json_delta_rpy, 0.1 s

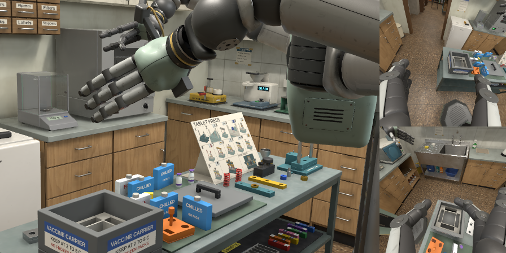R 589 -173 616, 10 84 -53, 100 -9 3, 45, tips 0 -32 145, 23 103 129, 0 31 147, -23 103 129. L 380 380 568, 73 -45 -52, -44 -89 14, 126, tips 0 76 145, 23 -74 147, 0 -74 147, -23 -74 147. Base. Camera 87 1114 678, 24 -95 -20, -97 -25 5

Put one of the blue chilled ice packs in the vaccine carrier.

{"right": {"position": {"x": 15.3, "y": -2.9, "z": -5.2}, "rotation": {"roll": -0.1, "pitch": -1.5, "yaw": -2.7}}}
